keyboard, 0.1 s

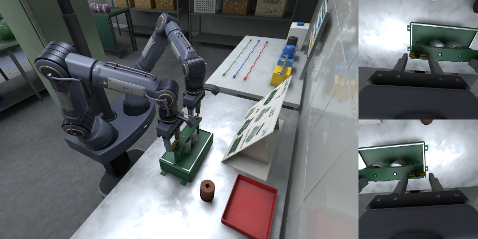R -54 531 477, 0 100 0, -49 0 -87, 56. L 37 531 636, 0 100 0, -50 0 -87, 56. Base. Camera 710, -4 66 75, 100 6 0

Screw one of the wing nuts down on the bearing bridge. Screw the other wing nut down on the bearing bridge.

R> d2 f1 s1 L> d2 f1 s1
